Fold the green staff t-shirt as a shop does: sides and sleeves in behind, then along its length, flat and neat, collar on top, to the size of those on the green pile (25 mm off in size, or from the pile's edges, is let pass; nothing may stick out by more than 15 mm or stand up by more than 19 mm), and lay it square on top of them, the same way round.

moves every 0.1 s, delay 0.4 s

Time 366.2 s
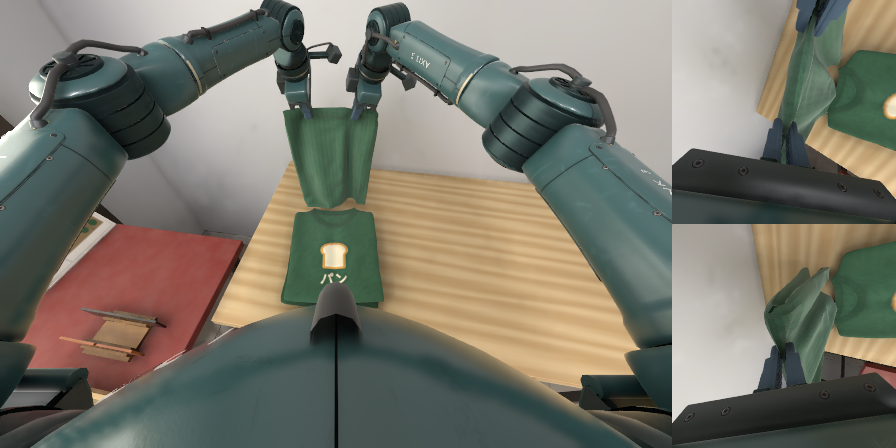C550 R514569405481588544501545411007e559533315 L487569402510589545500546411007e440528314 E500550

hold
R500499500
hold
hold
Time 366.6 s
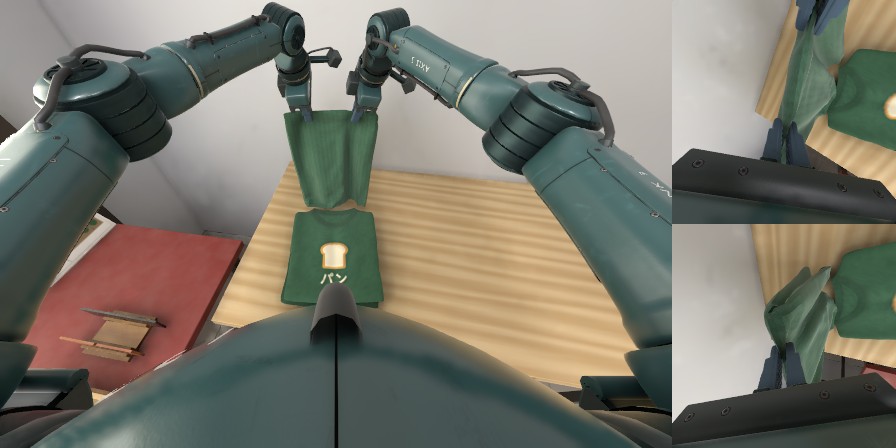C550 R514571405481588544500545411007e560534315 L487570402510589545500546411007e440529314 E500550

hold
hold
hold
hold
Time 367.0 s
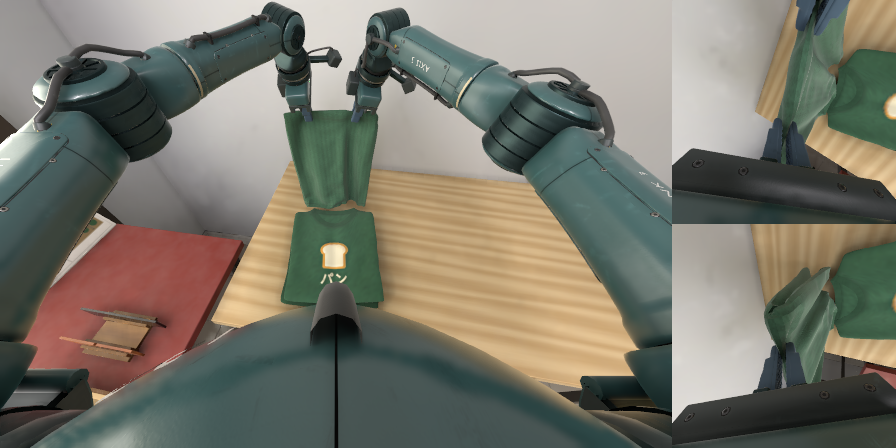C550 R514571405481588544500545411007e560534315 L487570402510589545500546411007e440529314 E500550

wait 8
R500498500501500500500 L500498501
R500495501 L500495501501500500500
R500493502501500500500 L500493501
R499492502502500500500 L500492502502500500500
R500491502502500500500 L500492503
R501491503502500500500 L500492503502500500500e502493500
R500493504502500500500 L500492503502500500500
